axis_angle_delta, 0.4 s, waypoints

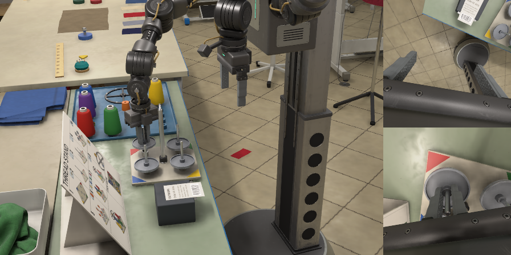R 536 50 77, 0 0 -100, -95 -30 0, 17. L 367 478 411, 0 0 -100, 0 -100 0, 110. Base. Camera 823 1667 984, -24 -85 -47, -96 29 -3

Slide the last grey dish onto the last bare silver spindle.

right position: 0.0 0.0 -1.7; rotation: -0.61 -0.70 0.38 0.2; gripper: 3.6
left position: 0.0 -0.1 0.1
